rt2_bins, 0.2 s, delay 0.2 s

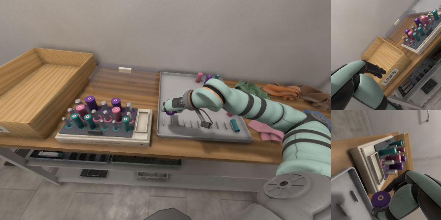R 462 -244 920, 44 -23 -87, 46 89 0, 20, tips 13 16 104, 13 61 105, 6 36 56. L 439 431 1094, 0 0 -100, -87 50 0, 81, tips 13 10 103, 18 -89 104, 3 -90 105. Base. Head -27 37. Camera 176 -39 1299, 58 -36 -73, -44 -89 9

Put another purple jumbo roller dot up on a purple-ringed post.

0 136 136 142 140 145 126 240 128 129 128 128 128 128 128 128 127 128 128 128 128 128 128 0 128 128 128 128 128 128 128 128 128 128 128 128 128 128
